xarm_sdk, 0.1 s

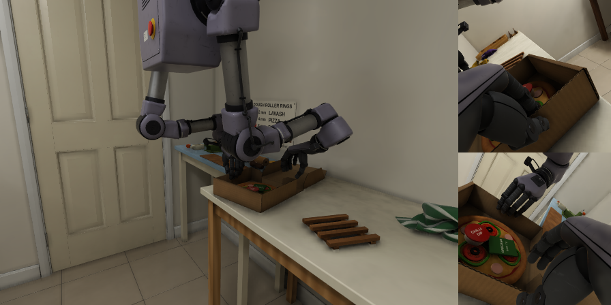R 382 -77 106, -4 24 -97, -14 96 24, 40, tips 15 19 124, 23 75 125, 5 75 125, -13 75 122, -34 75 109. L 241 118 54, -9 -25 -97, -2 97 -25, 0, tips 23 -44 122, 21 -55 125, 5 -51 125, -11 -48 121, -28 -47 109. Base. Camera -250 -736 370, 48 85 -22, 87 -49 2
right.set_servo_cartesian([382.4, -77.5, 106.3, 166.0, -0.4, -171.4])
right.set_gripper_position(357)
right.move_thumb(15.1, 19.4, 124.0)
right.move_index(23.0, 74.6, 125.2)
right.move_middle(5.0, 74.6, 125.1)
right.move_ring(-13.2, 74.5, 121.6)
right.move_little(-34.0, 75.4, 109.2)
left.set_servo_cartesian([240.6, 117.9, 54.0, -165.8, -5.2, -180.0])
left.set_gripper_position(0)
left.move_thumb(22.5, -44.5, 122.2)
left.move_index(21.1, -55.3, 125.5)
left.move_middle(5.0, -50.9, 125.3)
left.move_ring(-10.8, -47.6, 120.8)
left.move_little(-28.1, -47.2, 108.8)
base.move(0.0, 0.0, 0.0)

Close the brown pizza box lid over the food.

right.set_servo_cartesian([379.9, -77.3, 104.6, 166.0, -0.4, -171.4])
right.set_gripper_position(358)
right.move_thumb(15.1, 19.1, 124.0)
right.move_index(22.9, 74.2, 125.3)
right.move_ring(-13.5, 74.4, 121.6)
right.move_little(-34.3, 75.7, 109.4)
left.set_servo_cartesian([241.6, 118.1, 54.8, -165.8, -5.2, -179.8])
left.move_thumb(23.2, -78.5, 100.2)
left.move_index(18.9, -32.1, 113.9)
left.move_middle(5.0, -38.0, 118.1)
left.move_ring(-11.0, -44.1, 118.7)
left.move_little(-28.3, -47.1, 108.8)
base.move(0.1, 0.0, 0.0)
